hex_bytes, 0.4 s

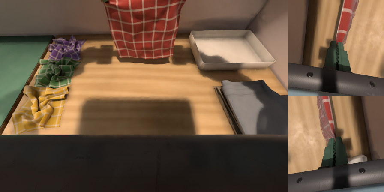R 120 130 400, -36 88 29, -1 -32 95, 2. L -115 140 405, 35 89 29, -1 31 -95, 2. Base. Head 0 62. Camera 1219, 0 88 47, 100 0 0

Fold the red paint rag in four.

74377D9F37D77EC7E8FCF7568CD9D782D7FC812FDF800800800800800
